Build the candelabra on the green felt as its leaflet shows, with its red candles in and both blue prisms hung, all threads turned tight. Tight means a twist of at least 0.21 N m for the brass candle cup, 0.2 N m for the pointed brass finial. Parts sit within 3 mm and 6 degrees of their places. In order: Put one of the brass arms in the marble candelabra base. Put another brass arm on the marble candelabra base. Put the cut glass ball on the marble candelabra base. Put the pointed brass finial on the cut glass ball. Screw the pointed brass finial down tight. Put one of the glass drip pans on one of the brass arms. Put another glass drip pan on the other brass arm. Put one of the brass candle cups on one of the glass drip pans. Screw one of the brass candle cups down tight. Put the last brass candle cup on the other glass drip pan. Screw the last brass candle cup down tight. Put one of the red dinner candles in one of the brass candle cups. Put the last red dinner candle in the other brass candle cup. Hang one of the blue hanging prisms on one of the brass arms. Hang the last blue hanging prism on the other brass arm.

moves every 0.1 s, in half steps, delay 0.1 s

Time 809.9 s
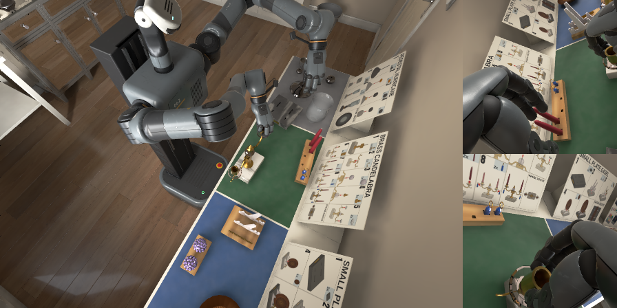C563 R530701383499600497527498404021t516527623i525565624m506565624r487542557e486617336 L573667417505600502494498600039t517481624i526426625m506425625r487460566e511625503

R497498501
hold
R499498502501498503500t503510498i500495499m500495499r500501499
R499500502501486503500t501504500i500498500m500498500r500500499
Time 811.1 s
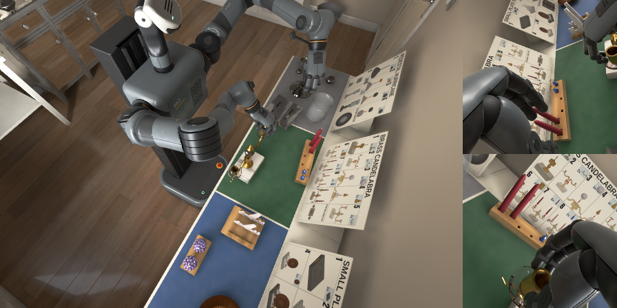C563 R529701384498600497595500468030t516523623i526569625m506569625r487542557e476613317 L572667417505600502494498600039t517481624i526426625m506425625r487460566e510625503

R499500497502398505500r500499506
R501500498503406503500r500499506e459494463
R501502498503414503500e473468497
R501500498503424503500
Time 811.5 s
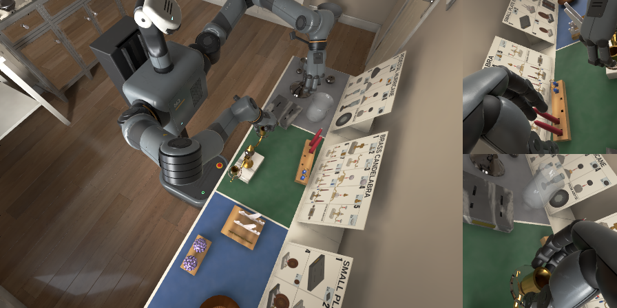C563 R529701384498600497590503543031t517523623i526570625m506570625r487540564e466613304 L572667417505600502494498600039t517481624i526426625m506425625r487460566e510625503

R503496499501442503500r500500501e495450537
R505498498502454501500e503490512
R503500499502456501500e509544473
R499500497501456503500e513582449
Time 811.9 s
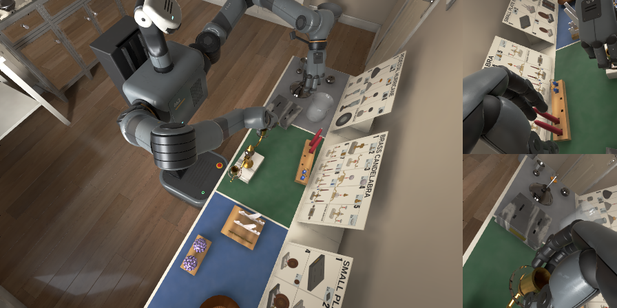C563 R529701384498600497561503579031t517523623i526570625m506571625r487540566e464605309 L572667418505600502494498600039t517481624i526426625m506425625r487460566e511625503

R500500496498444504500e519616445
R501500498499426502500e529634462
R500502500501412503500
R501500498500404504500
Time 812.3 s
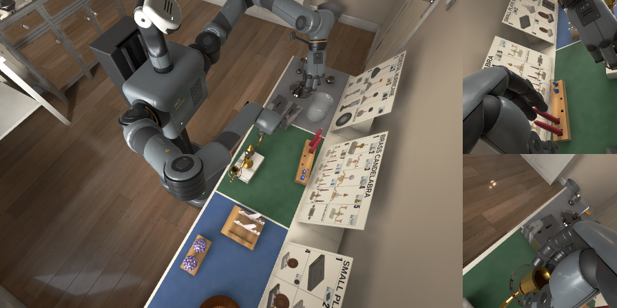C563 R529701383499600497522503597031t517523623i526570625m506571625r487540566e468628298 L572667417505600502494498600039t517481624i526426625m506425625r487460566e510625503

R502500501500398504500
R502500501500396504500e560540569
R500500500500412504500
R499500502499452502500
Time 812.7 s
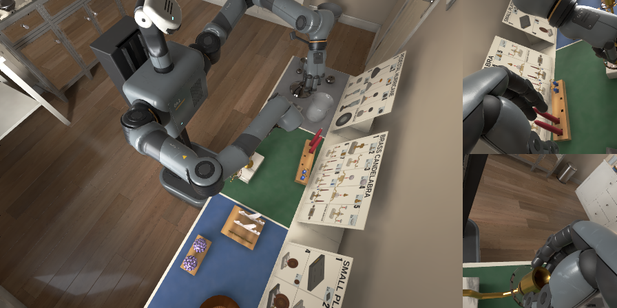C563 R529701383498600498450501587031t517523623i526570625m506571625r487540566e480642308 L573667417505600502494498600039t517481624i526426625m506425625r487460566e510625503

hold
hold
hold
hold
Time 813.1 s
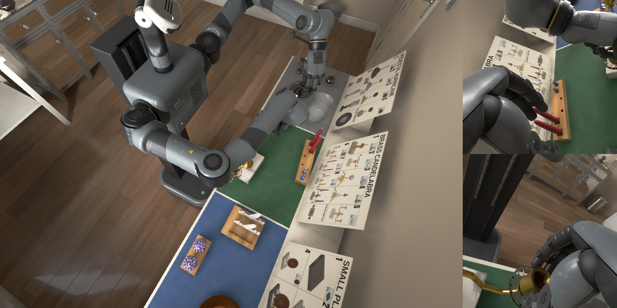C563 R529701383498600498433500574031t517523623i526570625m506571625r487540566e483644313 L572667417505600502494498600039t517481624i526426625m506425625r487460566e511625503

R502500501498506499500t500501500i500499500m500498500
R500500500498514499500t500505500i500495500m500494500
R498500499500532500500e482488475
R498500499501550498500t500504500i500495500m500494500
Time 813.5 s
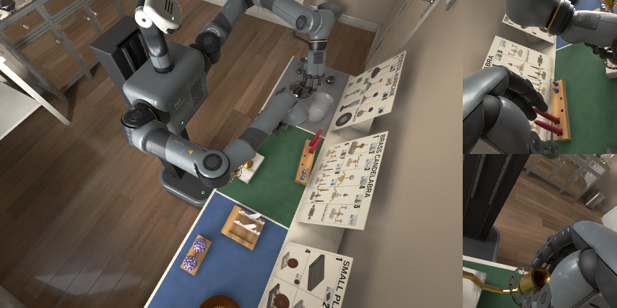C563 R530701383498600497437501578028t517524623i526569625m506568625r487540566e482644312 L573667417505600502494498600039t517481624i526426625m506425625r487460566e511625503

R500500500499572497500t501500500i500499500m500499500
R498500499499590497500t501505499i500498500m500498499e446462442
R498498499500598496500t502510498i500497499m500496498r500500498
R498498499500598496500t502513497i500495498m500494497r500500497e447416471
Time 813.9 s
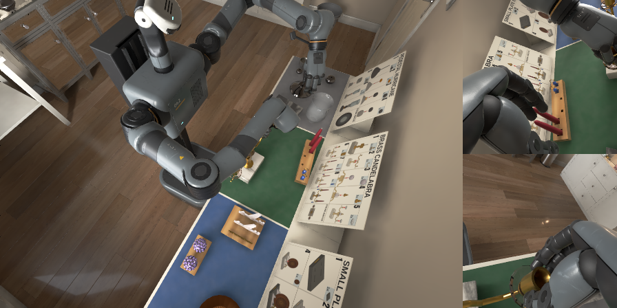C563 R529701383498600497483503599024t516525624i525566625m506565625r487540566e474638302 L573667417505600502494498600039t517481624i526426625m506425625r487460566e511625503

R497498501500584496500t502511497
R499498502500570496500t501512497i500494498m500493497r500500497
R499498502499562497500m500493498r500500497
R497498501501562498500i500494499e486470503
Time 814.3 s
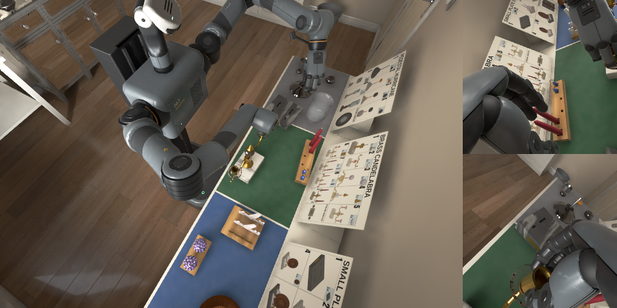C563 R529701383498600497545504589022t516527623i525566624m506565624r487540563e466621299 L572667417505600502494498600039t517481624i526426625m506425625r487460566e511625503

R497498501502564496500r500500497e492510488
R499498502500566496500
R502498501499578497500
R502500501499592497500r500501498
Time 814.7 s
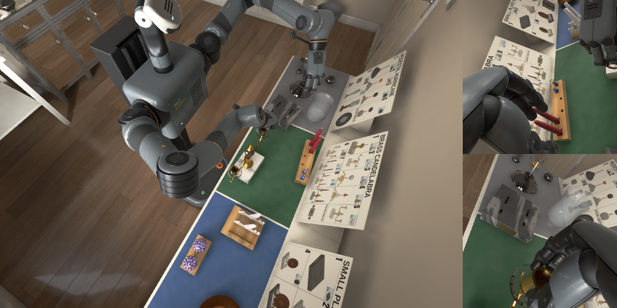C563 R529701384498600497581503558021t516527623i525565624m506565625r487540559e465620298 L572667417505600502494498600039t517481624i526426625m506425625r487460566e511625503

R501500503500598496500e544508539
R501498503498600495500
R501498503497600497500t503512498r500501499e558496573
R502498501497602497500
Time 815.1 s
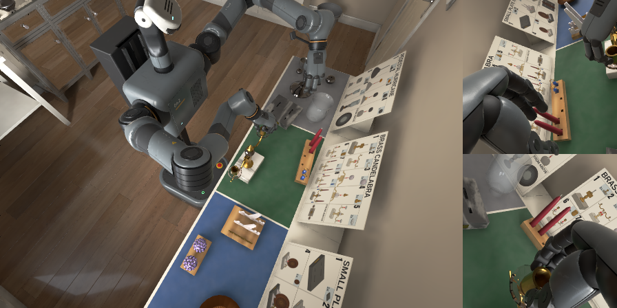C563 R529701384498600498600502491021t516527623i525565624m506565625r487541558e473623306 L572667417505600502494498600039t517481624i526426625m506425625r487460566e511625503

R500498500497602497500e551504583
R499498502496600498500t502512497r500501499
R499500502496600498500e535496585
R499500502498598499500e519460597
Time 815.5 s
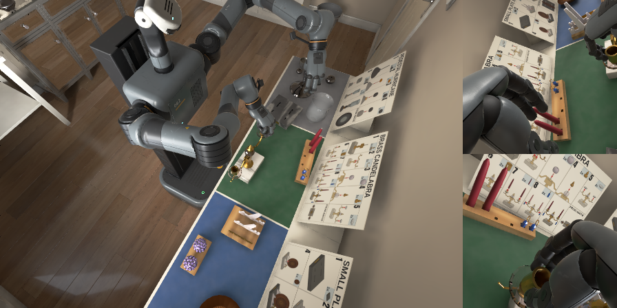C563 R530701384499600498566499425021t516527624i525565624m506565625r487542557e484624322 L572667417505600502494498600039t517481624i526426625m506425625r487460566e511626503

R497498501498570499500e506454577
R497498501498532499500
hold
hold
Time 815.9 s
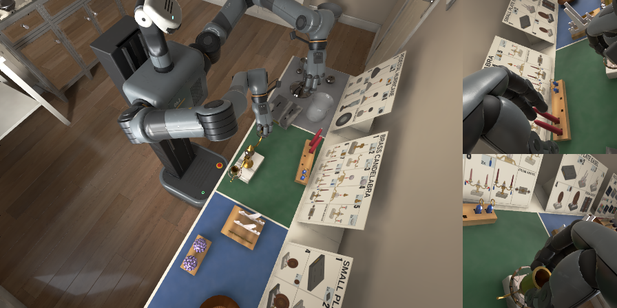C563 R530701384499600497521497402021t516527624i525565625m506565625r486543556e486618336 L573667418505600502494498600039t517481624i526426625m506425625r487460566e511625503

hold
hold
hold
R497498501
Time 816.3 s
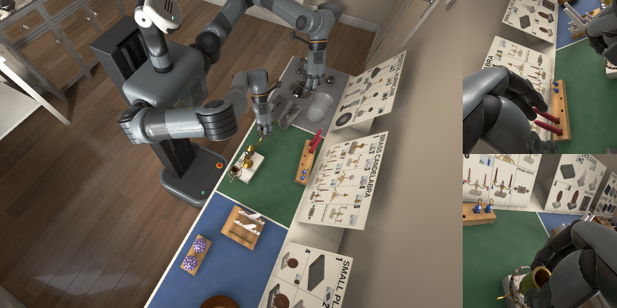C563 R530701384499600497521497402021t516527624i525565625m506565625r486543556e487618336 L572667417505600502494498600039t517481624i526426625m506425625r487460566e511625503

hold
R498498499
hold
hold
R500498500500498500500t502511497
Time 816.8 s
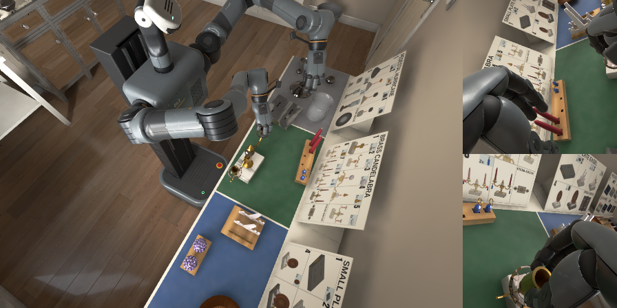C563 R529701384499600497521498402021t516527624i525565625m506565625r486543556e486618336 L573667417505600502494498600039t517481624i526426625m506425625r487460566e511625503

R500498500499482502500t501505499i500498500m500497499
R500498500501462503500t500499500i500501500m500501500
R497498501502434501500e480480461
R497498501501410503500t499498500i500501500m500502500
